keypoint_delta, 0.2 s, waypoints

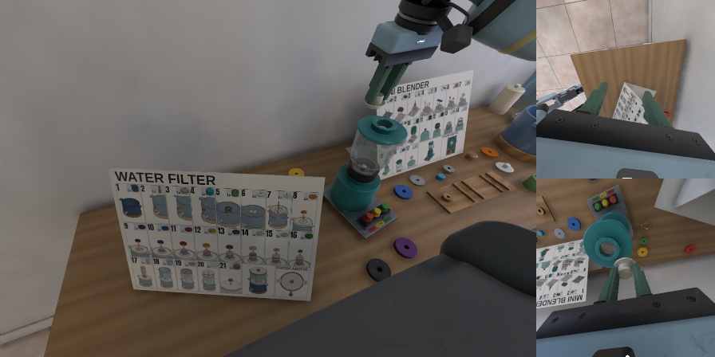R 226 203 416, -5 99 11, -92 0 -40, 24. L -436 226 120, 0 100 -1, -2 1 100, 61. Base. Head -21 48. Camera 555, 0 74 67, 100 0 0

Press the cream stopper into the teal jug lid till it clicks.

R530505496481500488523500507 L500500500 B500500500
